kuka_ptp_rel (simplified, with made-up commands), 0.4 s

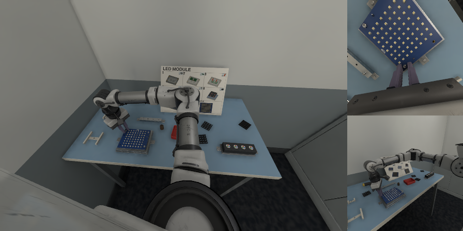R joints -7 96 -95 98 -85 90 -148, 547 408 41, 2 -11 -99, -95 31 -6, 15. Torso joints 586. Base. Camera 247 24 578, 66 20 -72, 29 -96 0

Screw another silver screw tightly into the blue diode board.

PTP_REL {A1 -0.02, A2 -0.18, A3 0.18, A4 0.01, A5 -0.23, A6 0.31, A7 -13.49}
GRIP(8.5)
